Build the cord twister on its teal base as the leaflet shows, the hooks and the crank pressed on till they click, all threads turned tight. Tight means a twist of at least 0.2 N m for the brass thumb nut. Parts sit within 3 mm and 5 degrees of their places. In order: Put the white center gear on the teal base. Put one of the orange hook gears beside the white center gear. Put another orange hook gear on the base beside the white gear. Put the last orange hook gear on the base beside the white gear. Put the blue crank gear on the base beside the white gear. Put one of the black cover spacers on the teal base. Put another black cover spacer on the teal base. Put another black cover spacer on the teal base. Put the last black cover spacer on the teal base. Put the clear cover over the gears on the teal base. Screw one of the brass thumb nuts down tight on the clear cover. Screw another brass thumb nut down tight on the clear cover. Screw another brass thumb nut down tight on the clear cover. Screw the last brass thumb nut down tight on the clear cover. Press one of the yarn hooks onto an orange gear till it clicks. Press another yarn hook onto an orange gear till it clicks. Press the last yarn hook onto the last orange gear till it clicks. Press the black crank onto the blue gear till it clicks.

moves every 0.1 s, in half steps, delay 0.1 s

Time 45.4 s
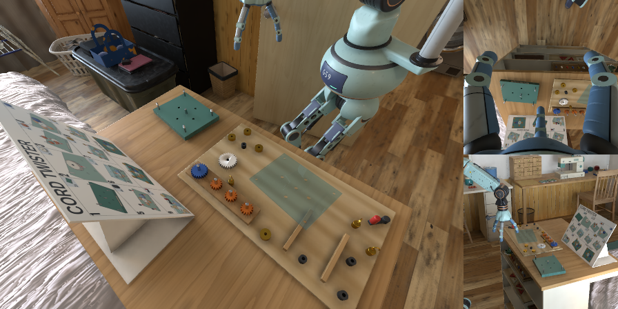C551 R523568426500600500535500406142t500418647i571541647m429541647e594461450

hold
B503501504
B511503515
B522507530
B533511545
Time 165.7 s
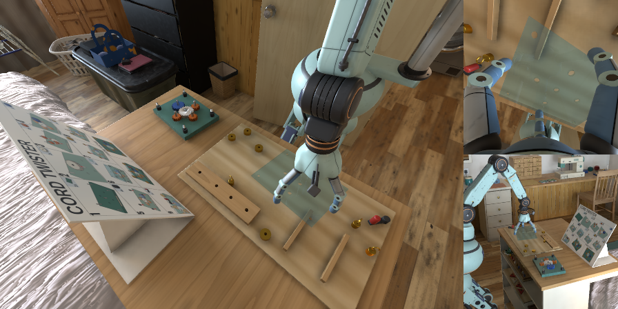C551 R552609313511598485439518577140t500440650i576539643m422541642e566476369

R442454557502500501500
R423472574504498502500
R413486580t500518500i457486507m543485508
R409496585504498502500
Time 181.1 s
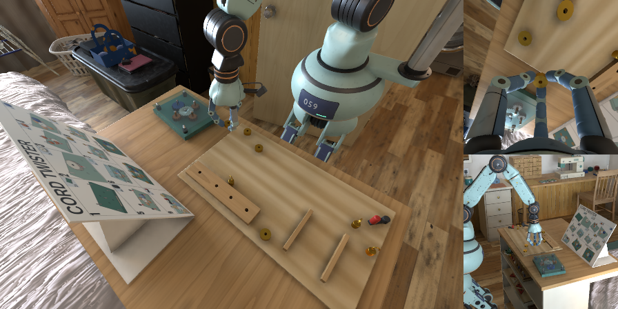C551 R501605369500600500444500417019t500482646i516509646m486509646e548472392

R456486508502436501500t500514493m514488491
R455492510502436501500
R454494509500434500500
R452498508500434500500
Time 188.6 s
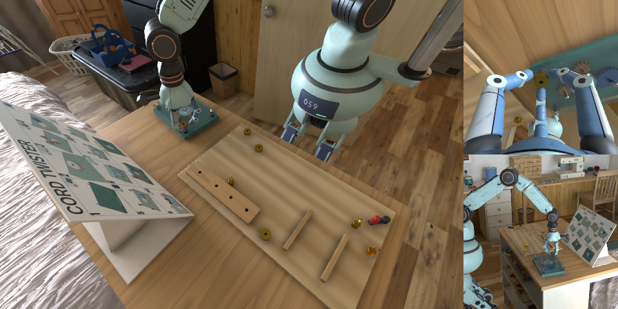C551 R467611374500600500492500600031t500477647i521511647m480512646e528490394

R500500500500382500500
R500500500502382501500
R500500500502382501500
R500500500500384500500
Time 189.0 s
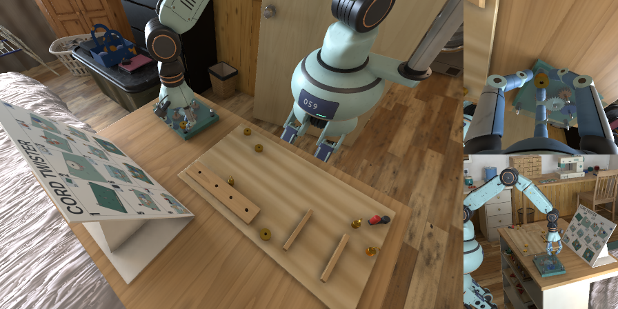C551 R467611374499600500417499556031t500477647i521511647m480512646e528490394

R500500500500382500500
R500500500502382501500
R500500500502382501500
R500500500501380498500
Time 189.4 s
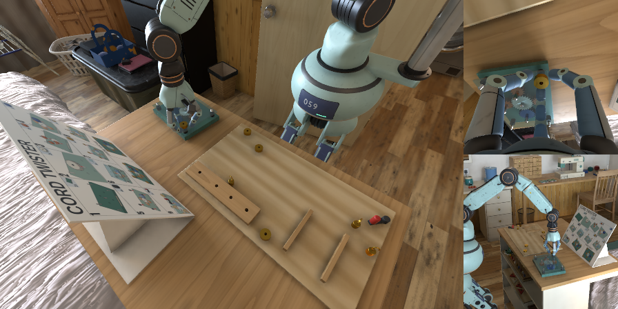C551 R467611374499600500405499470031t500477647i521511647m480512646e528490394

R500500500501382498500
R500500500502382501500
R500500500502382501500
R500500500500384500500
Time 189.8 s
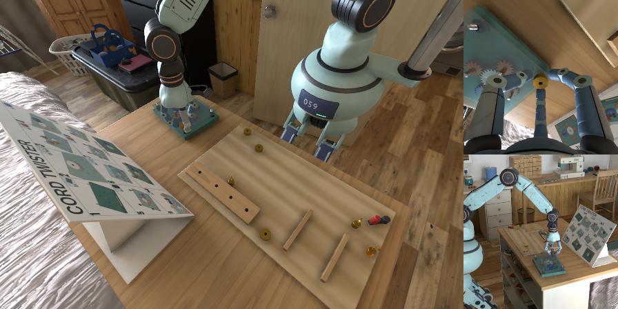C551 R467611374500600500464500407031t500477647i521511647m480512646e528490394

R500500500500382500500
R500500500502380501500
R500500500502382501500
R500500500500382500500
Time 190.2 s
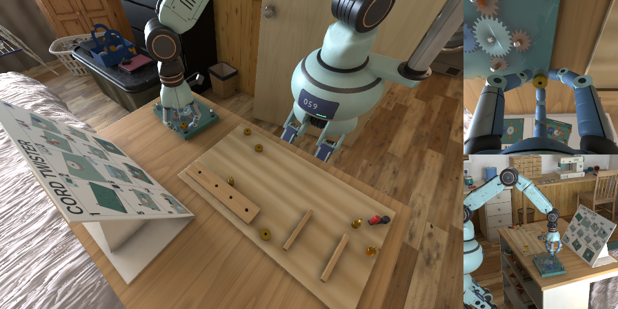C551 R467611374500600500550500413031t500477647i521511647m480512646e528490394

R500500500500382500500t500505500i495498500m504498500
R500500500502382501500
R500500500502388501500t500505500i495498500m504498500
R500500500500432500500t500500499i495497500m504497500
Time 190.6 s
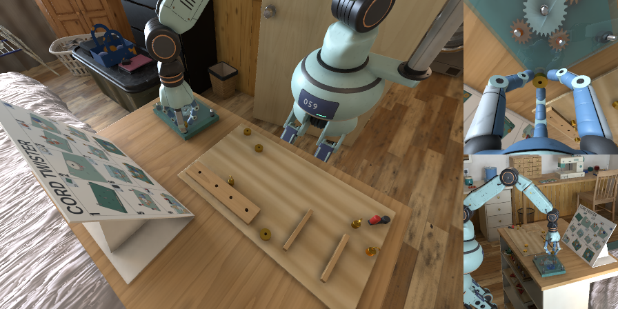C551 R467611374500600500597500474025t500480647i518510647m482511646e528490394

R500500500500476500500t500499499i500499499m504497500
Ri500499499m502499500
Rt500506499i495496498m503499498
R500500500500510500500t500509497i490494496m507497496
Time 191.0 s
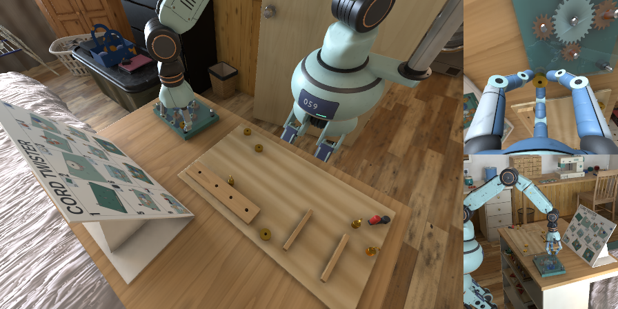C551 R467611374500600500600500505023t500479646i517510647m485509647e528490394

R500500500500550500500t500507498i492494496m505497497
R500500500498594499500t500507498i491494496m506496497
R498500499498614499500t500507497m506495496
R498500499500618500500t500508497i489495495m507494496
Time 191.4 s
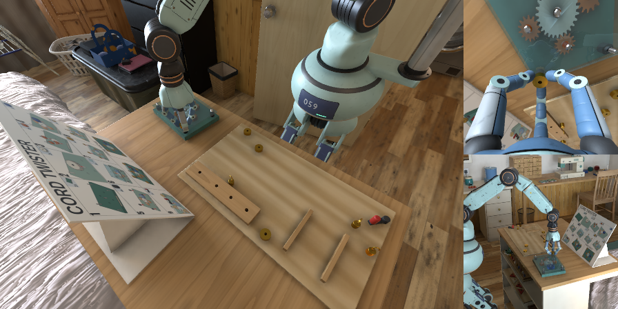C551 R467611374500600500591500458020t500481647i516509647m485510646e528490394

R500500500500618500500t500509496i488494494m508493495
R500500500500618500500m509492495
R500500500498618499500i488493494
R500500500498618499500
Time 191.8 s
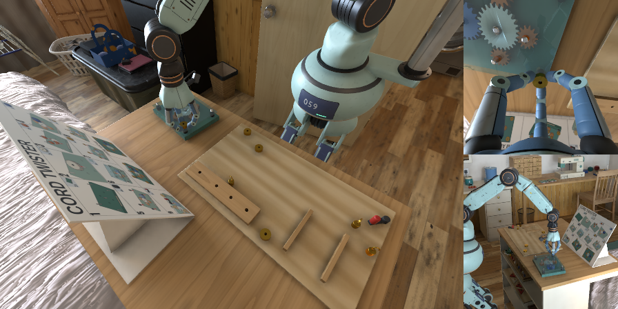C551 R466611374500600500534500406020t500481646i515510647m485509646e528490394

R500500500500620500500
R500500500500618500500
R499500502498618499500
R499500502498618499500
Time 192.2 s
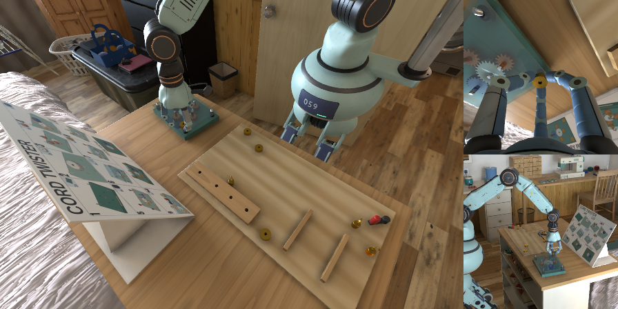C551 R466611374500600500439500420020t500481646i515509647m485509646e528490394

R501500503500618500500
R502500501500618500500
R502500501500618500500
R502498501500620500500
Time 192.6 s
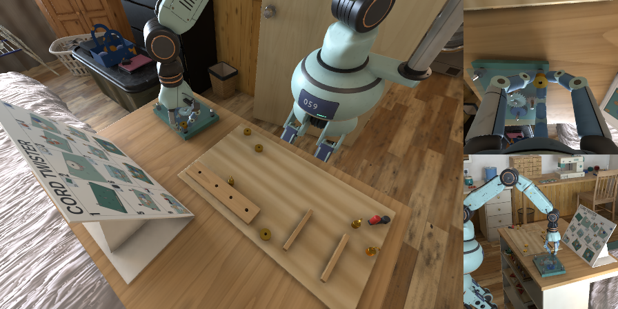C551 R466611374500600500400500498020t500482646i515510647m485510646e528490394

R502498501497620501500
R502500501497618501500
R502500501500618500500
R503498499500618500500
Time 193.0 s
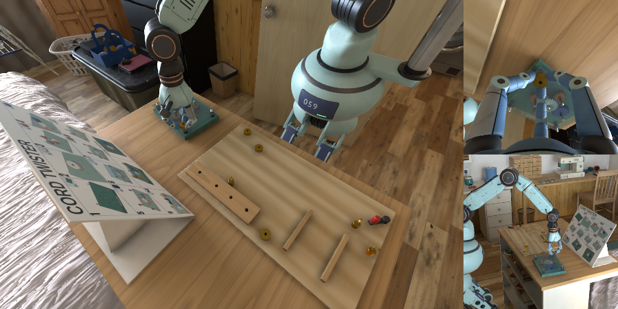C551 R466611375500600500428500569020t500482646i515510647m486509646e528490394

R503498499498620499500
R503498499498618499500
R501498498500618500500
R501498498500618500500t500506497i490495495m506493496
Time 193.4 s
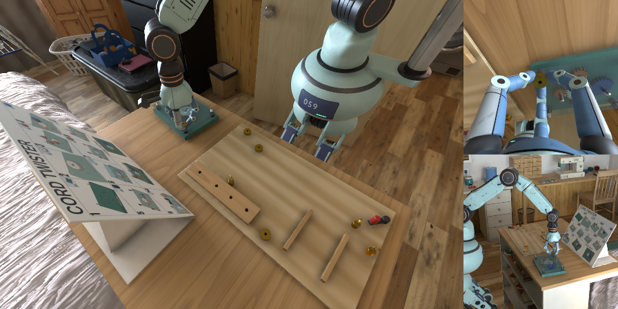C551 R466611375500600500520500598019t500481646i515509647m486509646e528490394

R501498498500618500500t500502499i497498499m502498499
R501498498500610500500t500499500i501501500m499501500
R501500498500568500500t500497500i503502500m497502500
Rt500496500i504503500m496502500
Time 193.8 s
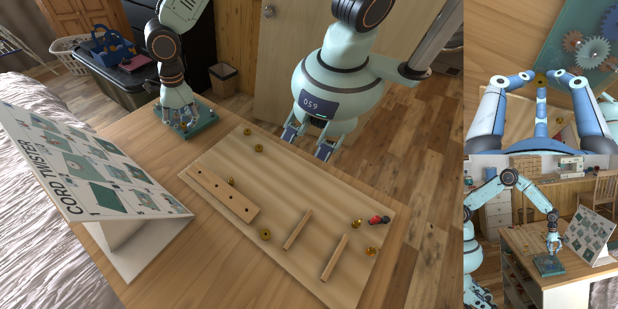C551 R467611374500600500585500552022t500480647i517510647m485511646e528490394

R500500500500504500500i503502500
Ri503501500m497501500
hold
R500500500500492500500m498500500
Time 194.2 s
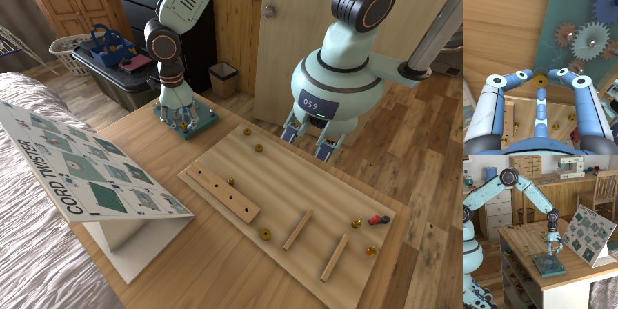C551 R467611374500600500588500548030t500476647i520512647m481512646e528490394

R500500500500450500500
R500500500500406500500
R500500500500384500500
R500500500500380500500
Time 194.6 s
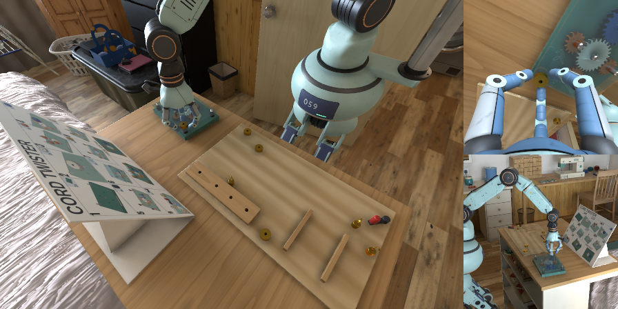C551 R467611374500600500556500583031t500476647i521512647m480512646e528490394

R500500500500382500500
R500500500500382500500
R499500502500382500500
R499500502502384501500
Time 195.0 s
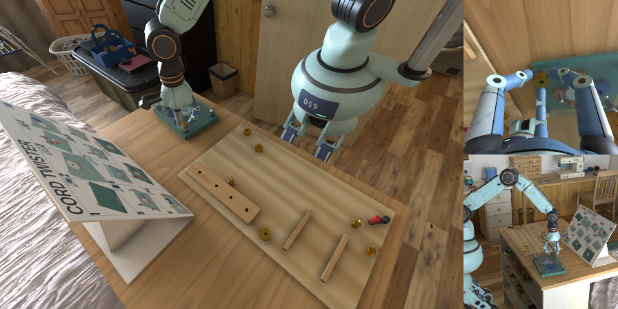C551 R467611374500600500470500595031t500476647i521512647m480512646e528490394

R498500499502382501500
R499500497500380500500
R500500500500382500500
R501500503500382500500
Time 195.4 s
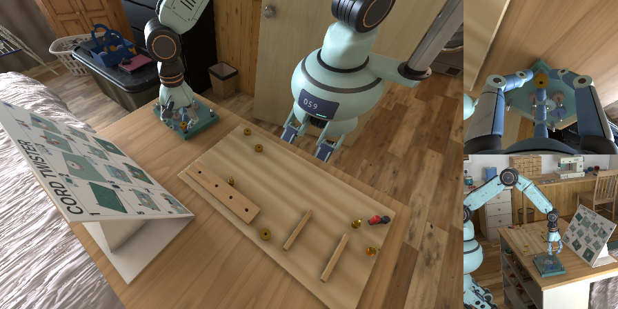C551 R466611374500600500407500536031t500476647i521512647m480512646e528490394

R500500500500382500500
R500500500502382501500
R500500500502382501500
R500500500502380501500
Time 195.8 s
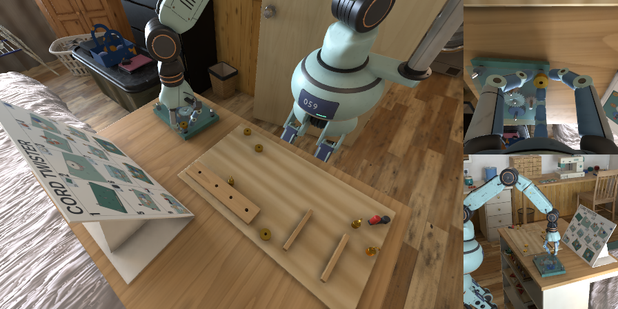C551 R466611374500600500408500460031t500476647i521512647m480512646e528490394

R500500500500382500500
R500500500501382498500
R500500500502384501500
R498500499502382501500
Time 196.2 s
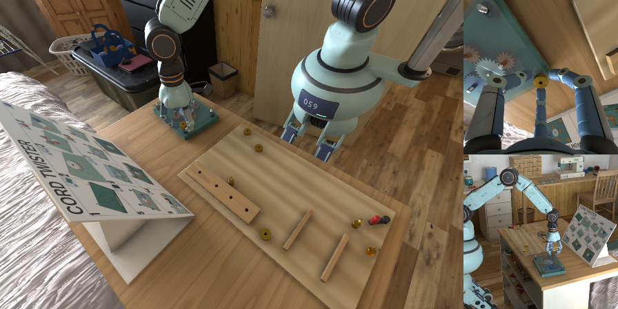C551 R466611374500600500485500401031t500476647i521512647m480512646e528490394

R500500500502380501500
R500500500500382500500
R500500500500382500500
R500500500502382501500t500505500i495497499m503498500
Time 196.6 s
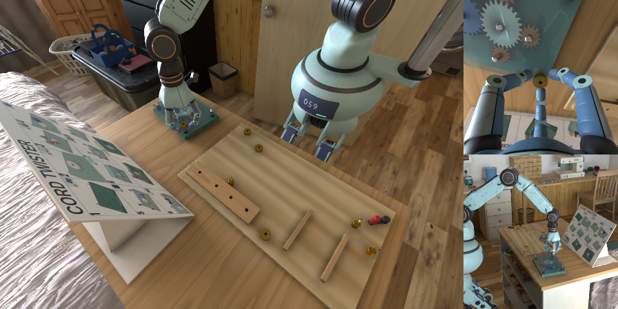C551 R466611374500600500569500427031t500476647i521512647m480512646e528490394

R500500500502382501500
R500500500500390500500t500505500i495497500m503498501
R500500500500434500500t500505500i496498500m504498500
R500500500500476500500t500501500i501500500m504497500
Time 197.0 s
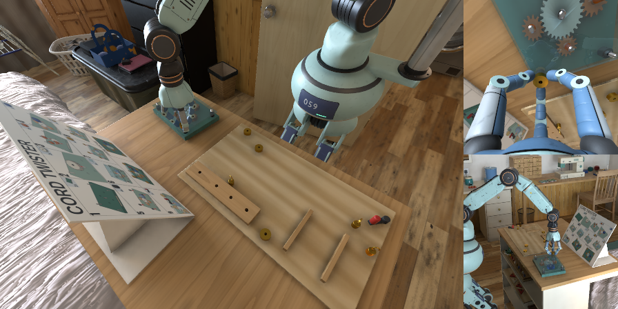C551 R466611374500600500600500494024t500481647i517510647m482511647e528490394

Rm502498500
Rt500505498i494496497m504497498
R500500500500508500500t500508497i491495497m506497497
R500500500500550500500t500506497i493496497m505497497
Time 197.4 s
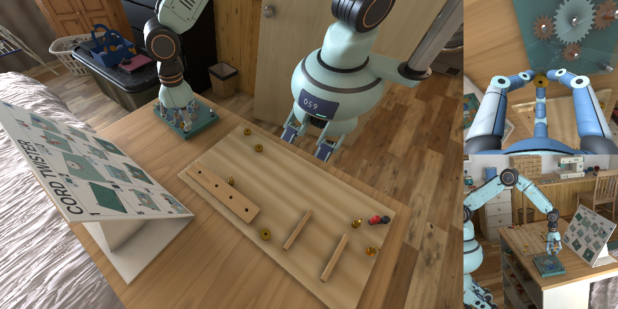C551 R466611374500600500600500504021t500481647i517509647m484509647e528490394

R500500500500594500500t500506497i493496497m506496497
R500500500500614500500t500507497i492496496m507495496
R500500500500620500500t500508497i491495496m507494496
R500500500498618499500t500509496i490495495m508494495
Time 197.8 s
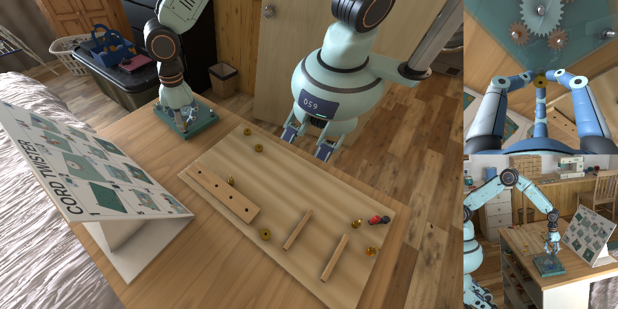C551 R466611374500600500579500439020t500482647i516509647m485510647e528490394

R500500500498618499500i488494495m509493495
R500500500500618500500t500510496m510493495
R500500500500618500500
R500498500500618500500i488494494
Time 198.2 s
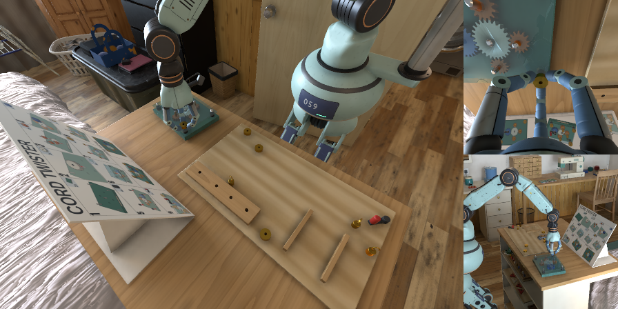C551 R466611374500600500513500401020t500482646i516509647m485510646e528490394

R499500502500620500500
R500500500498618499500
R500498500497618501500t500509496m510492494
R499500502500620500500
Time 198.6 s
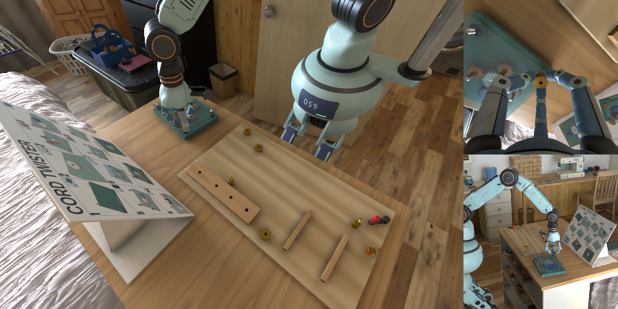C551 R466611374500600500423500436020t500483647i516509647m485510647e528490394

R499500502500618500500
R500498500500618500500
R502498501498618499500
R501500503498620499500
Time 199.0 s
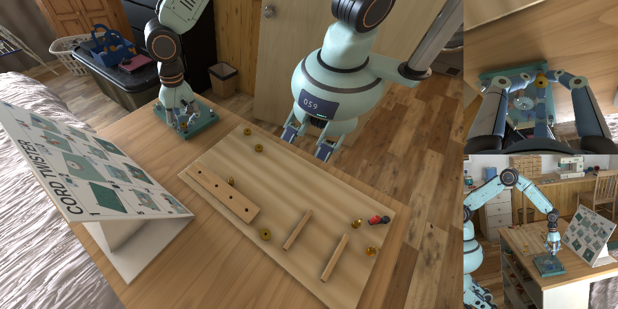C551 R466611374500600500402500520020t500483647i516509647m485510646e528490394

R501498503500618500500
R502498501500618500500i487495494m509491495
R502500501500616500500
R502498501500618500500
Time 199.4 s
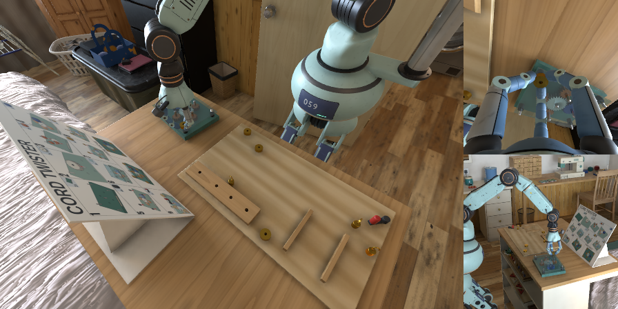C551 R466611374500600500455500589020t500482647i516509647m485509646e528490394

R502498501500620500500
R502498501498618499500
R502498501498618499500t500507497i491496496m507494496
R502498501500618500500t500502499i497498499m503498499
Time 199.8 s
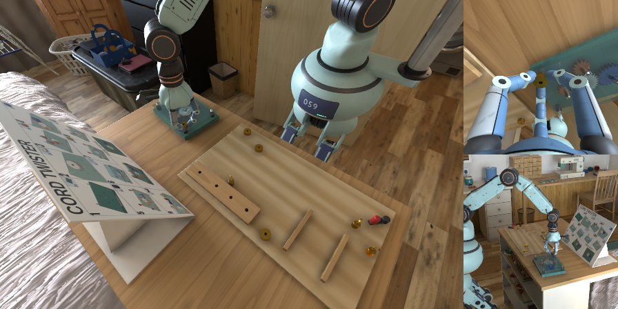C551 R466611374500600500541500591020t500482647i516509647m484509646e528490394

R503498499500610500500t500499500i501501500m499501500
R501498498500570500500t500497500i503502500m497502500
R500500500t500496500i504503500m495502500
Rt500495500i504503500m495502500
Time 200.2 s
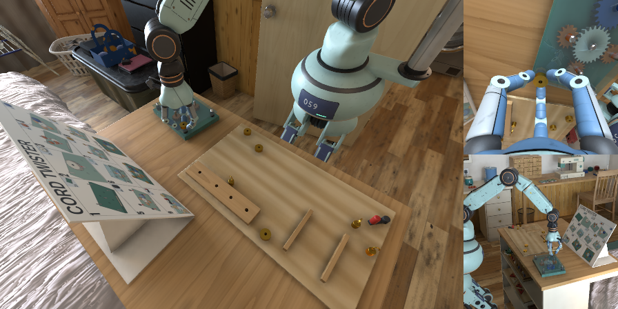C551 R466611374500600500587500549024t500480647i518510647m483510647e528490394

R500500500500500500500t500497500i502502500m498501500
hold
R500500500500492500500
R500500500500450500500
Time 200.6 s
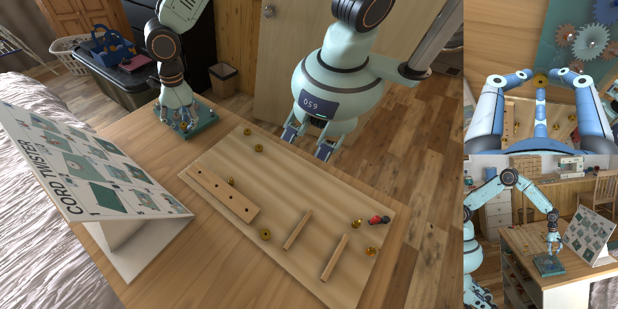C551 R466611374500600500587500549032t500476647i521512647m479512647e528490394

R500500500500406500500
R500500500500386500500
R500500500502382501500
R500500500502382501500
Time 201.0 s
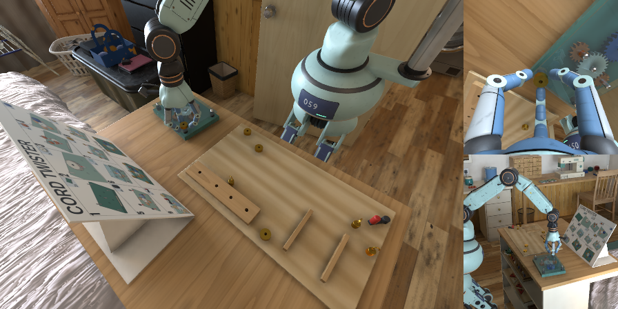C551 R466611374500600500546500589032t500476647i521512647m479512647e528490394

R500500500500382500500
R500500500500382500500
R500500500500382500500
R500500500500380500500
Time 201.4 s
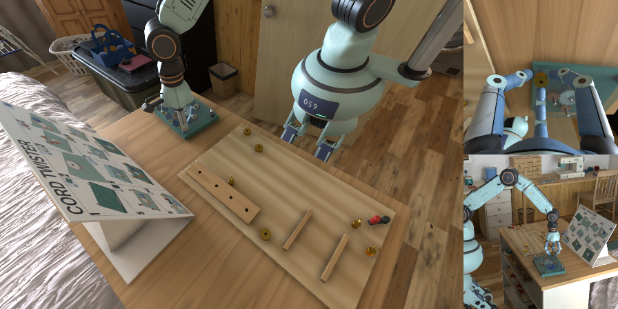C551 R466611374500600500460500592032t500476647i521512647m479512647e528490394

R500500500502382501500
R500500500502382501500
R500500500500384500500
R499500502500384500500
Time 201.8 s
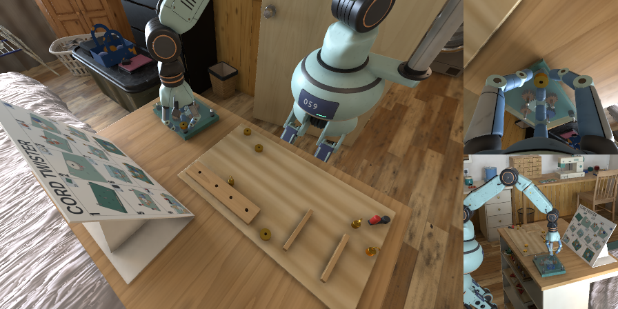C551 R466611374499600500403499525032t500476647i521512647m479512647e528490394

R500500500502382501500
R500500500502382501500
R500500500503380499500
R500500500501382498500
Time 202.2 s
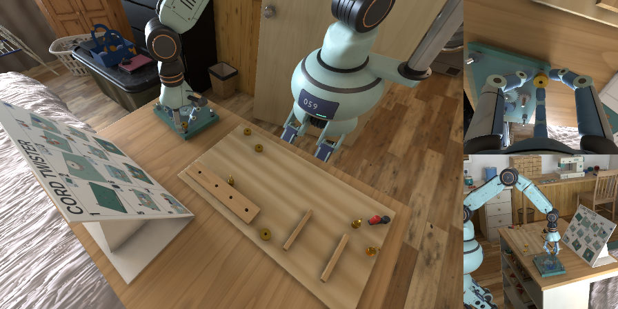C551 R466611374499600500420499440032t500476647i521512647m479512647e528490394

R500500500500382500500
R500500500500382500500
R500500500502382501500
R500500500502382501500
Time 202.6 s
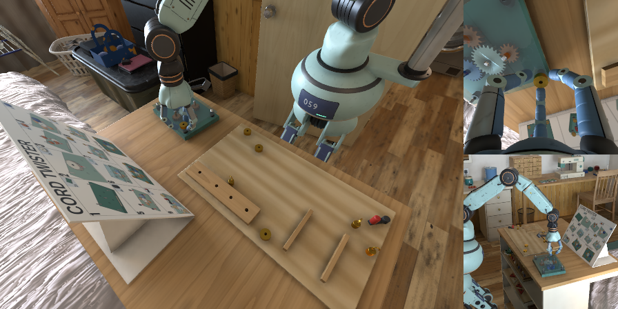C551 R466611374500600500508500400032t500476647i521512647m479512647e528490394

R500500500500382500500
R500500500500380500500
R500500500502382501500t500506500i495497500m504498500
R501500498502382501500
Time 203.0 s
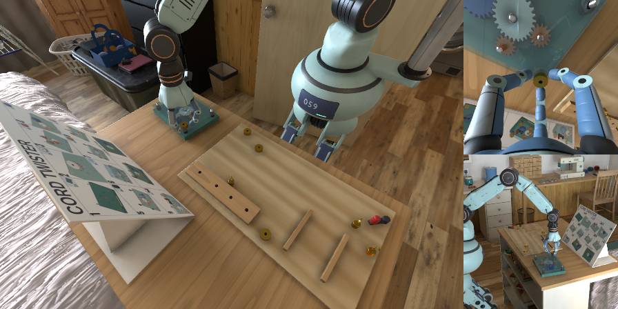C551 R466611375500600500583500444032t500476647i521512647m480512647e528490394

R500500500500390500500t500506500i495497500m505498500
R500500500500432500500t500504500i495497500m505497500
R500500500500476500500t500501499i499499499
Rt500505498i496497498m504497498
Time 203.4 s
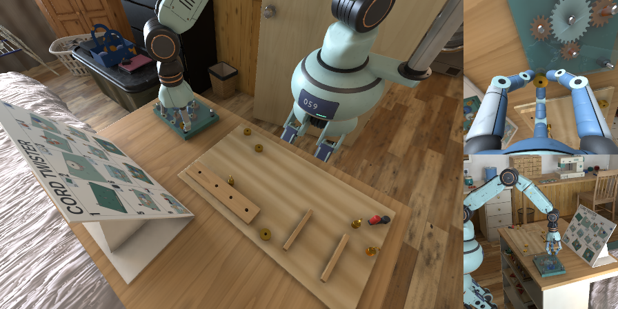C551 R466611375500600500600500504022t500481648i516510648m484510647e528490394

Rt500509496i491495495m508496495
R500502500500508500500
R500500500500550500500
R501500498500594500500m508495496
